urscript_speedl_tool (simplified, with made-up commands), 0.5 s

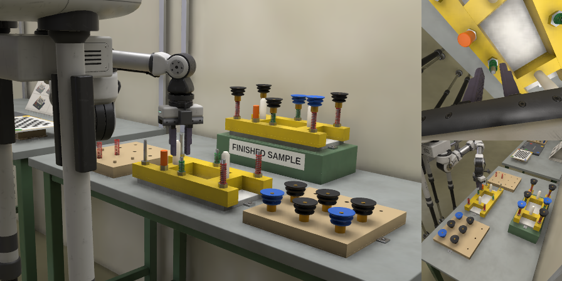R -74 319 1374, 0 100 1, 92 -1 39, 28. Base. Camera 407, 0 21 98, 100 -2 0

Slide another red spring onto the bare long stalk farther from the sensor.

speedl(in_tool([0.202, -0.048, -0.048, 0.00, 0.00, 0.00]), a=5)
rq_move(181)
set_base([0.000, 0.000, 0.000])
